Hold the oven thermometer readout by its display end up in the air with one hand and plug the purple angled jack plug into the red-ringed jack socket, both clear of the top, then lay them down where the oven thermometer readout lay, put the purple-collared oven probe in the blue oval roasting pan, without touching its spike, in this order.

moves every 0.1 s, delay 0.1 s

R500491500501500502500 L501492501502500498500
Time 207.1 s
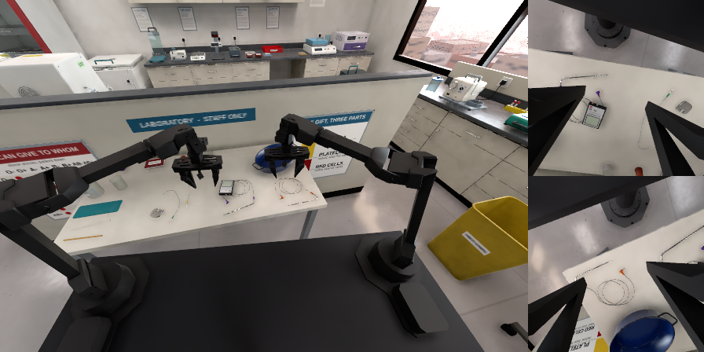C544 R521614366502600499400502491066 L451613355499600499400498491066

L502499508502504499500
L503509520503510500500
L505524537503520501500
L506536552504527502500
L505544563505533503500
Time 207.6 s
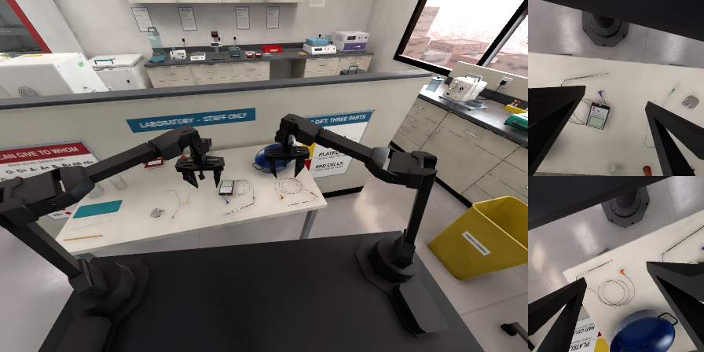C544 R521614366502600499400502491066 L452617359497600499400497502066

L505547568506536503500
L506547571506538503500
L507546571507539503500
L508545572508540503500
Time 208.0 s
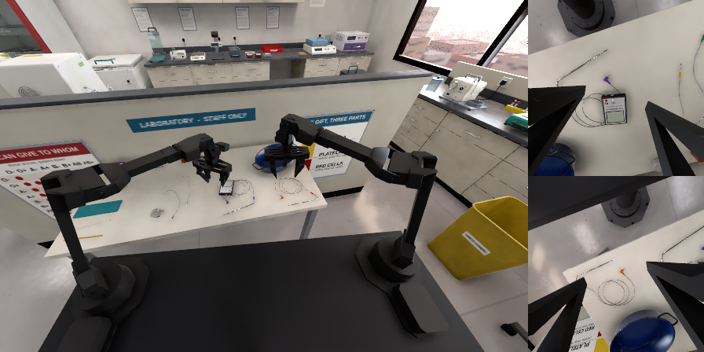C544 R521614366502600499400502491066 L453634377493600504409492540066

L510543571509540503500
L511541566508534503500
L512539558507525502500
L512533545505515500500
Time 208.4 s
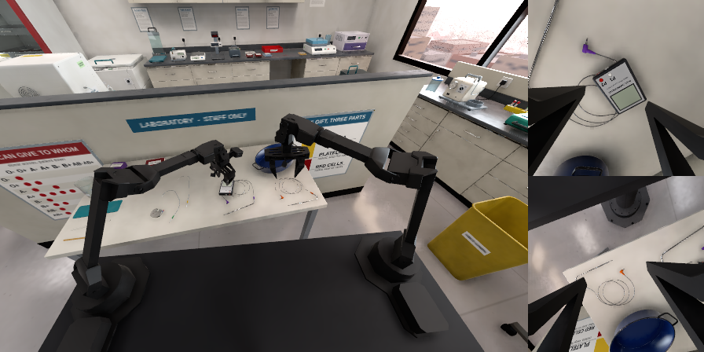C544 R521614366502600499400502491066 L456651398492599513436486575066

L511525532
L509513521503503499500
hold
hold
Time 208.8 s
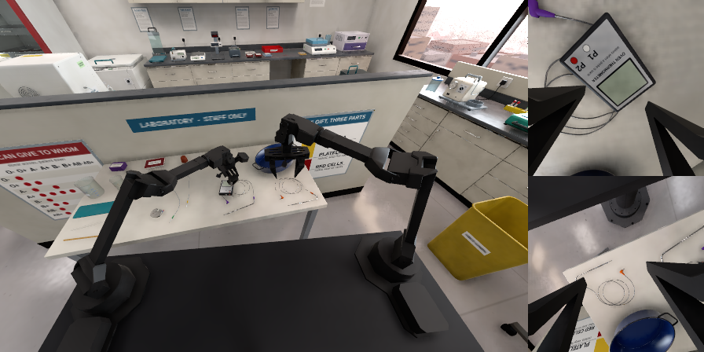C544 R521614366502600499400502491066 L458662408493599515446483582066

hold
L503489504
L508491497
L512496490502500500500
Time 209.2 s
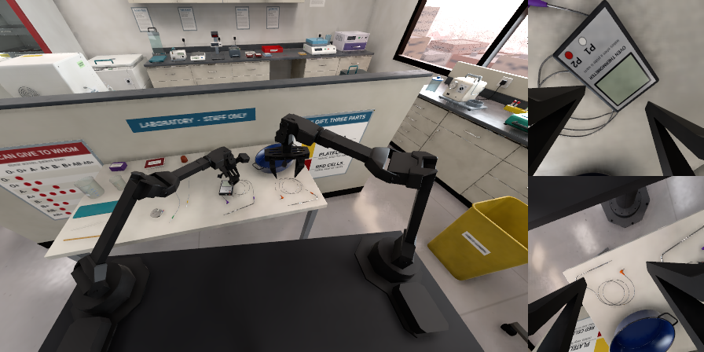C544 R521614366502600499400502491066 L459664409492599515446483583066

L513512483499500502500
L512524481498500503500
L509526482497501502500
hold
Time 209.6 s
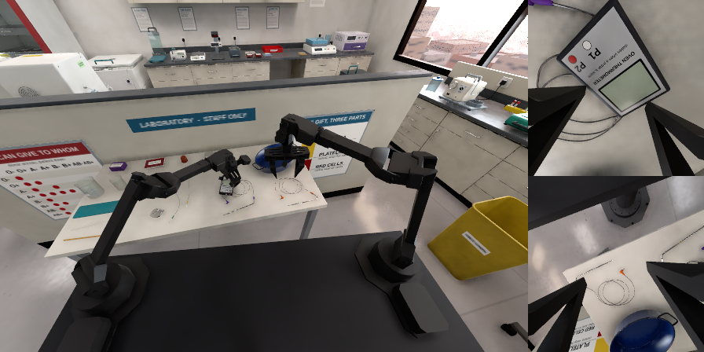C544 R521614366502600499400502491066 L460666408491598517445481581065

L507526482495502503500
hold
hold
hold
L504516486495510503500
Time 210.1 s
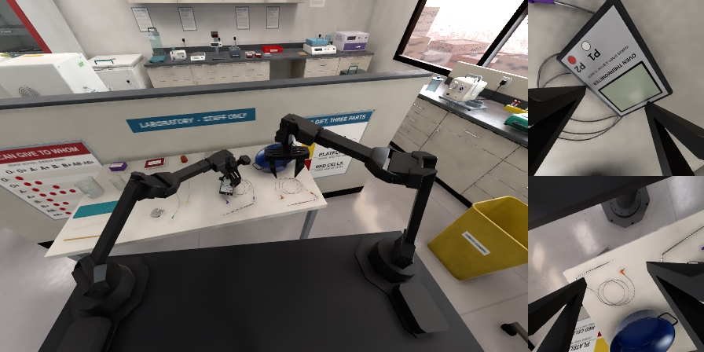C544 R521614366502600499400502491066 L460666408491598517445481581065

L502507488495518502500
L501505488495529503500
L500505487495536503500
L500506486495541502500
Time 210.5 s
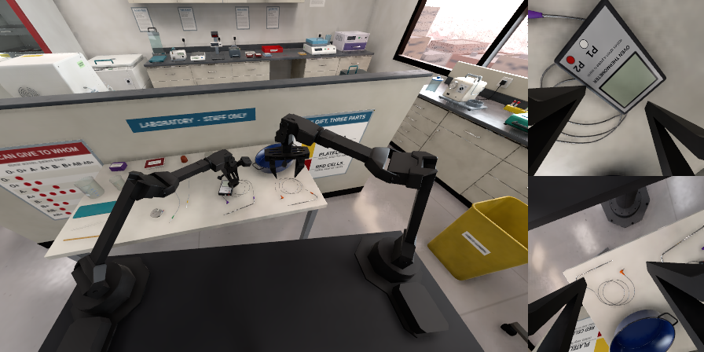C544 R521614366502600499400502491066 L460666407493598517462481591065

L498506487496543502500
L496506488496543502500
L492507489497543502500
L489507490497542502500
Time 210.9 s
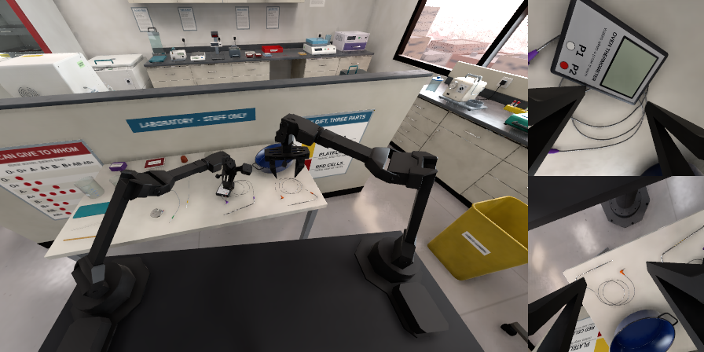C544 R521614366502600499400502491066 L462666404500599517510483598065

L485507492497541502500
L482507494496537502500
L479507497496533502500
L477507500496525502500
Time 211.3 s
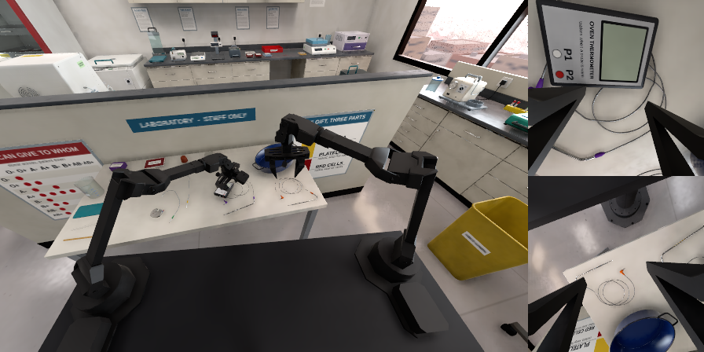C544 R521614366502600499400502491066 L463666400508599514555484582065

L477507503497517502500
L476507505
L476507507498502503500
hold
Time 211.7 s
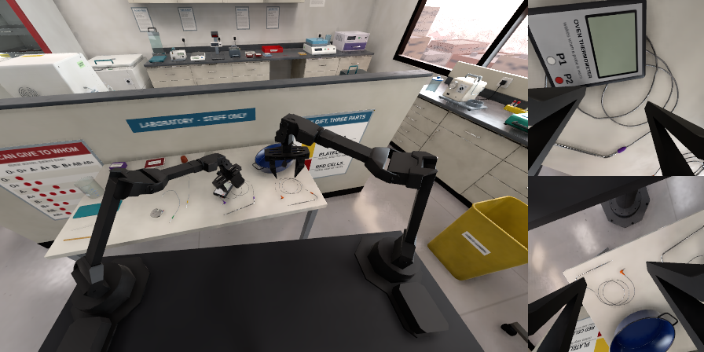C544 R521614366502600499400502491066 L464666398511599511571485569065

hold
hold
hold
L479500511500497502500
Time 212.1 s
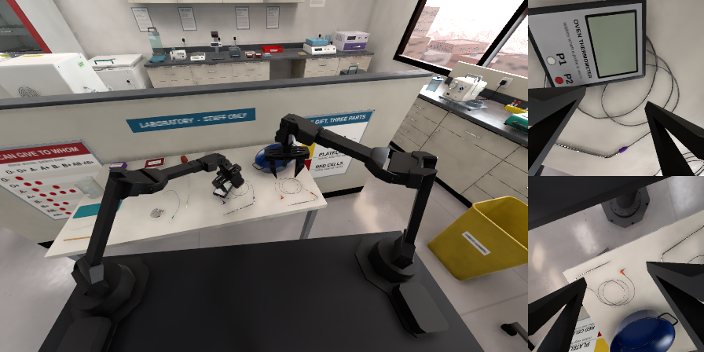C544 R521614366502600499400502491066 L464666398511599510572485568065

L482494514502497500500
L485489517503497499500
L487485517504497498500
L500475508
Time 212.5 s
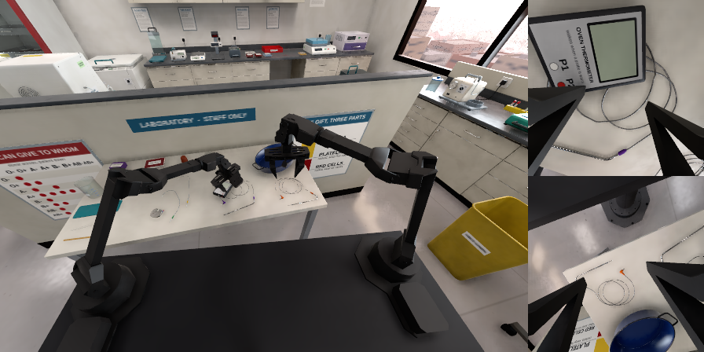C544 R521614366502600499400502491066 L461666400510599511571485569066

L512466496504497498500
L515459495504487498500
L516454497504475497500
L511463501504466498500
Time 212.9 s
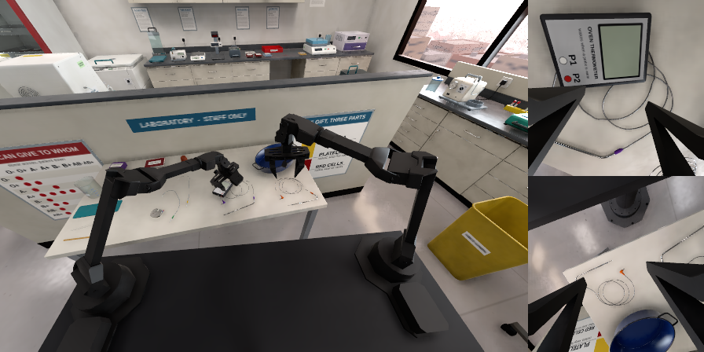C544 R521614366502600499400502491066 L461663398508599511565486575066

L503476505503460498500
L497487506503458499500
L495495505504458500500
L495498505505462500500
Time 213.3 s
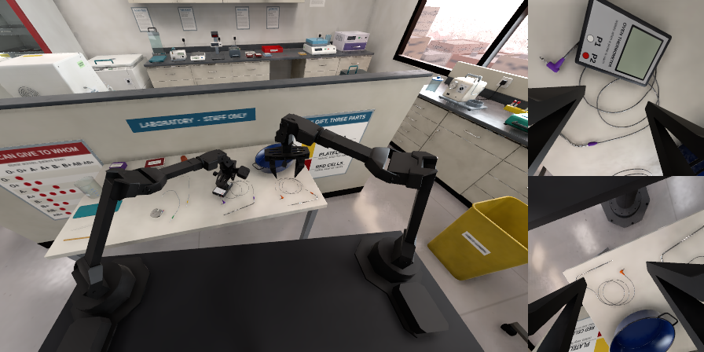C544 R521614366502600499400502491066 L461661398502599514526486596066

L497500504505466500500
L498499503505474499500
L499498502504481499500
L500497502503489499500
